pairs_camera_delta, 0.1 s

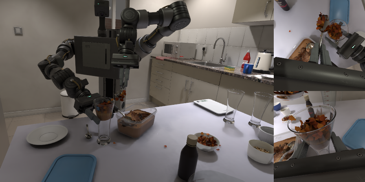R -126 103 635, 72 56 -41, -60 20 -77, 60. L -54 -31 669, -8 98 -19, -99 -6 8, 7. Camera 404, 6 -95 -29

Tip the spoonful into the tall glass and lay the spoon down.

R: position x=+0 y=-1 z=+0 grip=-10 | L: position x=-47 y=-6 z=+10 rotation rx=+3.2 ry=+2.0 rz=+5.1 grip=-7
